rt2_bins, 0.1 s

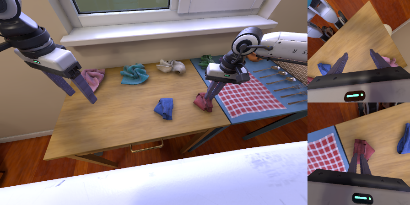R 423 -324 863, 0 0 -100, 36 93 0, 12. L 413 213 978, 0 0 -100, 47 88 0, 88. Base. Head -8 55. Camera 141 -10 1275, 57 -8 -82, -14 -99 0

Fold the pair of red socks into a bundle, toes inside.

0 129 130 127 128 128 122 232 128 128 128 128 128 128 79 128 128 128 128 128
